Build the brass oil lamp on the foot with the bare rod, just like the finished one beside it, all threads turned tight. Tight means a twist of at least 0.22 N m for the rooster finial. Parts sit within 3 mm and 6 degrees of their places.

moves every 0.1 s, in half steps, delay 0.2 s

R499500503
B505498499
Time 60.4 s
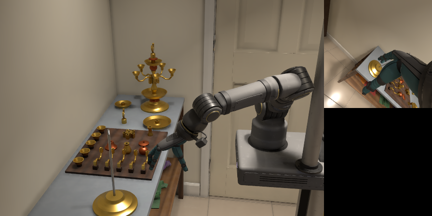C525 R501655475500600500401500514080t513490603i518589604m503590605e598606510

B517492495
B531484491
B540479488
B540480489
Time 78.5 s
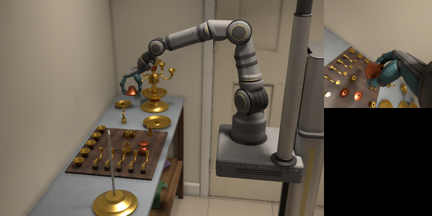C525 R465644596497599488404501528046t513508605i520567606m505567605e568582583

R479444362506508499500
R481456357505510498500
R482468354505510498500
R486484353505510498500
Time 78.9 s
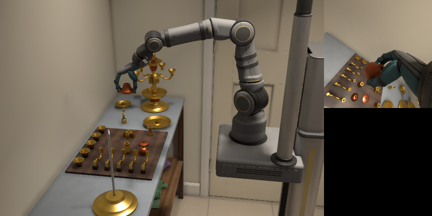C525 R462633572498600492405500532046t513508605i520567606m505567605e566582579

R486496353506510499500
R488510352506508499500e416534474
R489516351506508499500e412540461
R490524357506508499500
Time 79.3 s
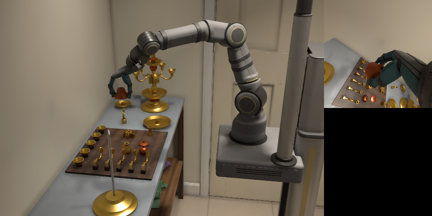C525 R460630552499600495407501537046t513508605i520567606m505567605e558585578

R490526371
R486528397504504498500
R486526425502502499500
R489518457
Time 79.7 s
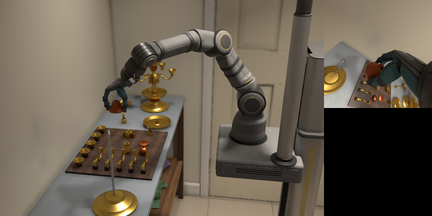C525 R458634528500600499409500541046t513508605i520567606m505567605e543593569

hold
R499502494
hold
hold
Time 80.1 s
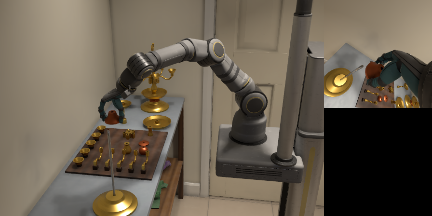C525 R456637520500600500409500542046t513508605i520567606m505567605e539596565

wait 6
R500496504
hold
R501496506
R500496504
Rt500521497
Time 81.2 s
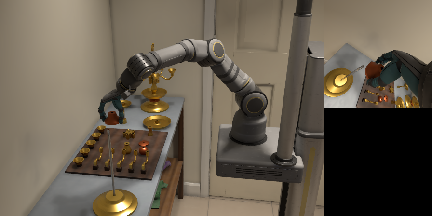C525 R456637520500600500409500542046t513508605i520567606m505567605e539596565

hold
hold
R500498500
R498500496
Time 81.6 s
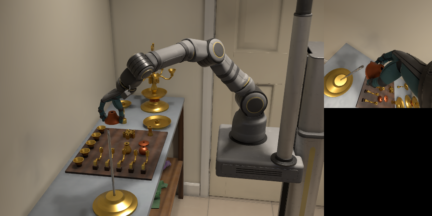C525 R456637520500600500409500542046t512508605i520567606m505567605e539596565

R497500493
R495500489498500501500
R495500489
R494502487
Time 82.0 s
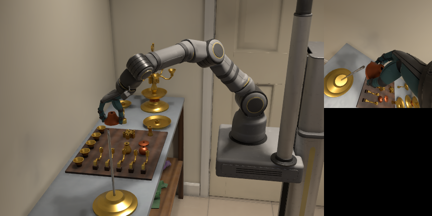C525 R456637519500600500409500542046t512508605i520567606m505567605e539597564

R494502487499500503500
R492502488
R493500490
R495500489498500501500
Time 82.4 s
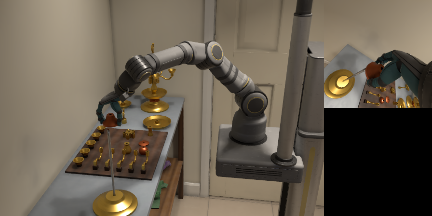C525 R455638517499600499409499542046t512508605i520567606m505567605e538598562

R495500489
R495502489498500501500
R495502489
R494502492499500503500
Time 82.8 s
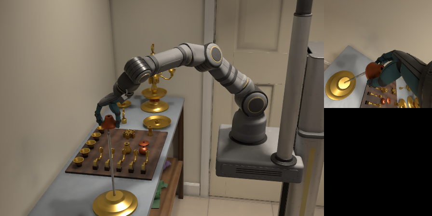C525 R454639515499600499409499542046t512508605i520567606m505567605e537600561

R496502495
R497502499
R500504500498500501500
R501506502t502521497i498490498
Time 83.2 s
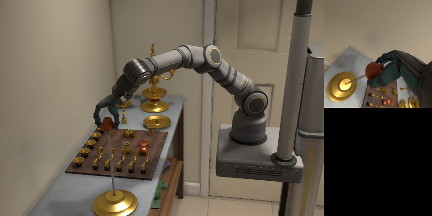C525 R453639513498600498409499542046t512508605i520567606m505567605e536601560

R501508502
R501510502
R501512502
R501512502
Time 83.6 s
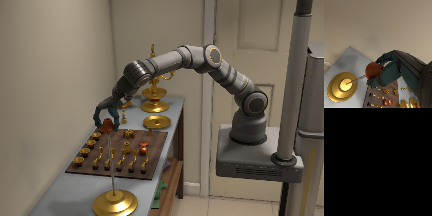C525 R453641513498600498409499542046t513508605i520567605m505567605e536601560

R500514504
R500514504
R500514504
R501514502
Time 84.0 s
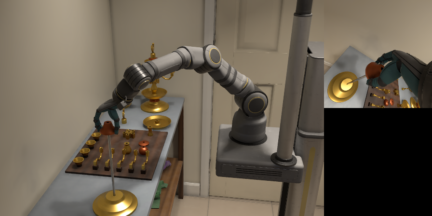C525 R453643513498600498409499542046t513508605i520567605m505567605e536601560

R501514502
R501514502
R501510502
hold
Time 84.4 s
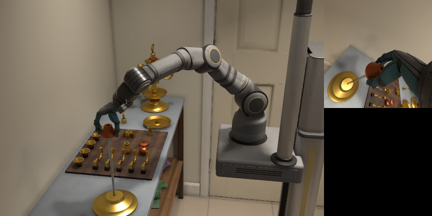C525 R453646513497600498409499542046t513508605i520567605m505567605e536601561

R499496503
R499492503
Rt499522497m501490498
hold
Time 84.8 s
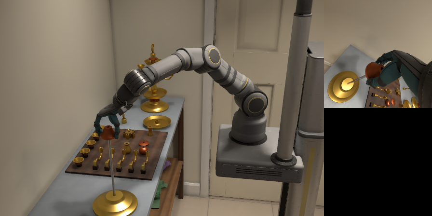C525 R453646513498600498409499542046t513508605i520567605m505567605e536601560

hold
hold
R500496504
R497496503
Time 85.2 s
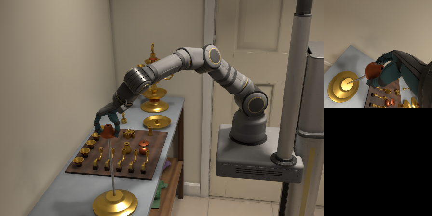C525 R453646513498600498409499542047t512508605i520567605m506567605e536601560

R499496503
hold
R501498502
R503498501
R503498503
Rt502522497
R502498505
hold
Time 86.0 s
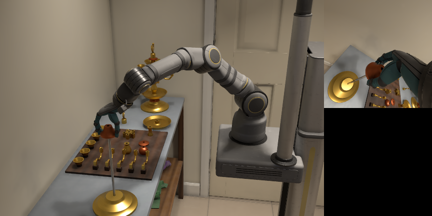C525 R453646513497600498409499542046t512508605i520567605m506567605e536601560

R501498506
hold
R500498504
R501500502
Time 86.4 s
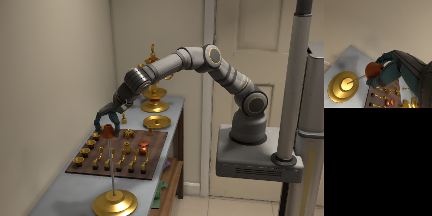C525 R453646513497600498409499542047t513508605i520567605m506567605e536600561

hold
hold
hold
hold
hold
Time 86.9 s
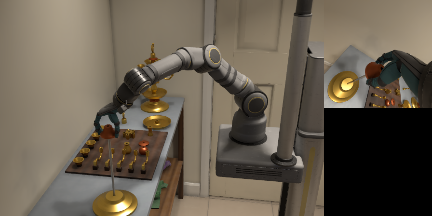C525 R453646513498600498409499542047t513508605i520567605m506567605e536601561

R502502504
R502504504
hold
hold
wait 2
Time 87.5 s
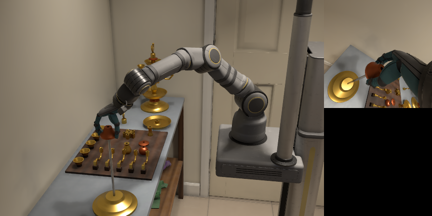C525 R453647513498600498409499542047t513508605i520567605m506567605e536601561

R501510506489500505500t499520497i499491499m499490498
R501524508476500511500t498518498m499491498
R502538510465500516500t498517498i499492499
R505546511460500518500m500492498
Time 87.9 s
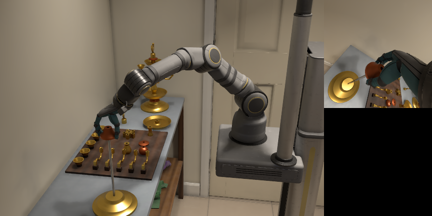C525 R453648513496600494409499542047t513508605i520567605m505567605e537599562

R504562509467500515500t499516498i499493499
R504578509474500510500
R503600507
R502616505t499515498e477520497
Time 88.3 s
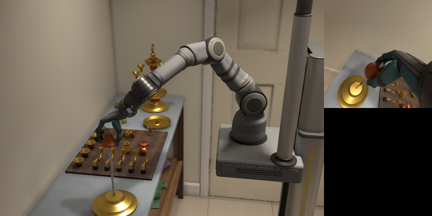C525 R453657513487596476409498542047t513508605i520567605m505567605e540595568

R502626505m500493499e466532489
R502632505t499515499e462538484
R502632505e460544479
R502634505e460548474
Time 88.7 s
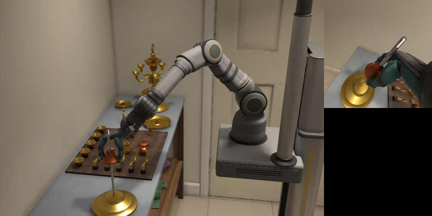C525 R453675513487595473409499542047t513507604i520567605m505567605e536599567

R502628505e462552474
R502622505e463554473
R502600504e470548476
R502578504e477538482
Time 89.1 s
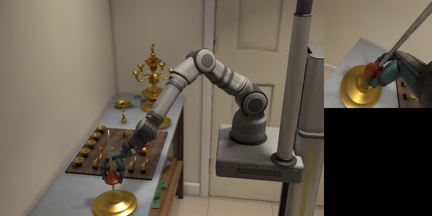C525 R453693513487595473409499542047t513507605i521567605m505567605e531604564

R502548504e484526490
R502526504t498511499i499495499m500495499
Rt499504500i500498500m500498500
Rt500499500i500501500m500501500
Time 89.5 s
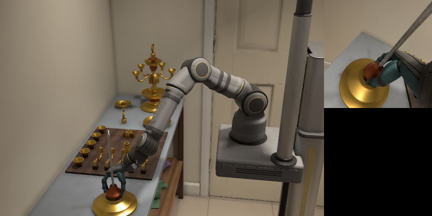C525 R453705513487595473409499542047t513507605i521568605m505567605e527612561

Rt500499500i500501500m500501500
Rt500498500i500502500m500502500
Rt500498500i500503500m500502500
Rt500495500i500506500m500506500
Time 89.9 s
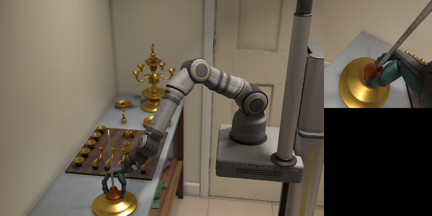C525 R453705513487595473409499542051t514505605i521569605m505569605e527612561

R501498502t499497500i499505500
Rt499499500
hold
Ri500501500
